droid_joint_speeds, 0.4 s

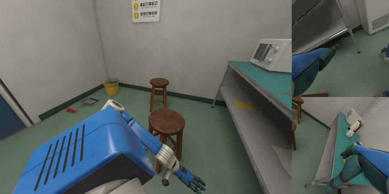R joints 88 68 -36 114 -92 101 -127, 494 -146 939, 0 0 -100, 98 21 0, 96, tips 15 -12 123, 21 106 124, 4 106 125. L joints 24 75 -66 129 31 -32 47, 372 172 436, -10 -14 -98, -82 57 0, 28, tips 55 -104 75, 26 -141 101, 4 -153 102. Torso joints 276. Base. Head 59 30. Camera 101 80 1091, 45 74 -50, 85 -52 0

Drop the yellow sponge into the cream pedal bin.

[0.00, -0.01, -0.01, -0.01, -0.01, 0.00, 0.00, 0.00, 0.000, 0.000, 0.000, 0.000, 0.000, 0.000, 0.000, 0.000, 0.000, 0.00, 0.00, -0.01, -0.01, 0.01, 0.01, -0.01, 0.71, 0.000, 0.000, 0.000, 0.000, 0.000, 0.000, 0.000, 0.000, 0.000, 0.000, 0.013, 0.013, 0.013, 0.00, 0.00]
